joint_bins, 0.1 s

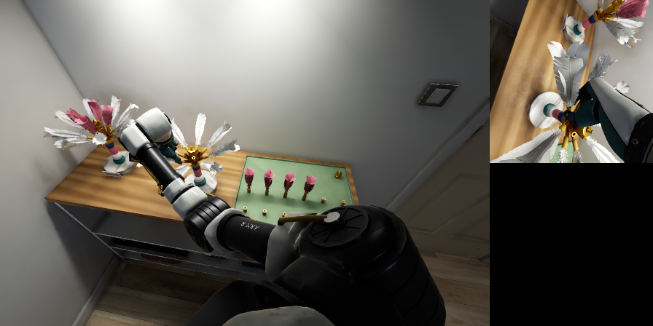R joints 43 -3 70 -15 -90 -16, 598 -266 1013, -23 -35 -91, 95 10 -28, 0, tips 15 36 124, 16 56 126, 7 45 63, -10 42 56, -22 42 51. Torso joints 448. Base. Head -46 46. Camera 49 -61 1552, 48 -50 -72, -72 -70 0

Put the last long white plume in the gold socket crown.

128 129 128 129 129 128 0 128 128 128 128 128 128 128 128 128 128 128 128 128 128 128 128 128 128 128 128 128
